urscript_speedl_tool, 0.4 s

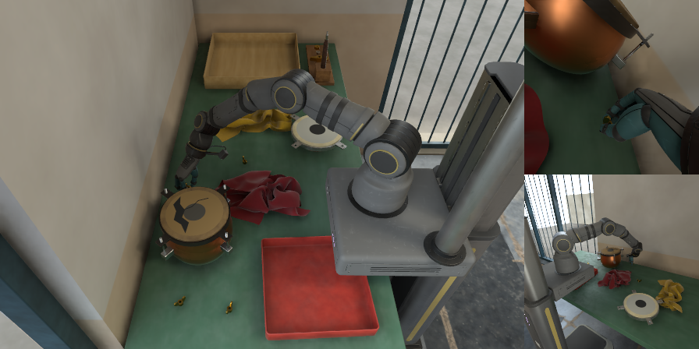R -229 908 803, 0 100 0, -73 0 -68, 5, tips 12 30 104, 17 45 105, 3 49 105. Base. Camera 945, 0 73 69, 100 0 0

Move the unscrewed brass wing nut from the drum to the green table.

speedl(in_tool([0.000, -0.001, 0.044, 0.00, 0.01, 0.02]), a=5)
rq_move(255)
set_thumb([0.000, 0.000, 0.000])
set_index([0.000, 0.000, 0.000])
set_middle([0.000, 0.000, 0.000])
set_base([0.000, 0.000, 0.000])
